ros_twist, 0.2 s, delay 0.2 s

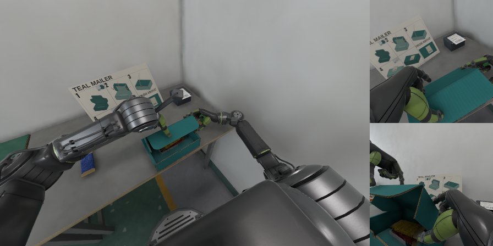R 463 -239 113, 7 86 -51, 76 28 58, 50, tips 17 4 126, 16 94 127, 6 43 68, -10 40 60, -21 39 54. L 418 -95 204, -1 -32 -95, -100 -8 4, 48, tips 15 -5 124, 15 -92 126, 6 -44 74, -10 -40 66, -21 -39 60. Base. Camera 94 -35 576, 62 -28 -74, -42 -91 0

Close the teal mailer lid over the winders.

right_twist: {linear: {x: -0.001, y: 0.002, z: 0.001}, angular: {x: 0.00, y: 0.00, z: 0.00}}
right_gripper: {position: 0.054}
right_thumb: {thumb_x: 0.000, thumb_y: -0.006, thumb_z: 0.000}
right_index: {index_x: 0.000, index_y: 0.000, index_z: 0.000}
right_middle: {middle_x: 0.000, middle_y: 0.001, middle_z: 0.012}
right_ring: {ring_x: 0.000, ring_y: -0.001, ring_z: 0.009}
right_little: {little_x: -0.003, little_y: 0.003, little_z: 0.005}
left_twist: {linear: {x: 0.001, y: -0.022, z: -0.003}, angular: {x: 0.06, y: 0.00, z: 0.05}}
left_gripper: {position: 0.041}
left_thumb: {thumb_x: 0.001, thumb_y: -0.018, thumb_z: 0.002}
left_index: {index_x: 0.000, index_y: 0.014, index_z: 0.003}
left_middle: {middle_x: 0.000, middle_y: -0.001, middle_z: -0.005}
left_ring: {ring_x: 0.000, ring_y: 0.000, ring_z: -0.005}
left_little: {little_x: 0.000, little_y: 0.000, little_z: 0.000}
cmd_vel: {linear: {x: 0.000, y: 0.000}, angular: {z: 0.00}}
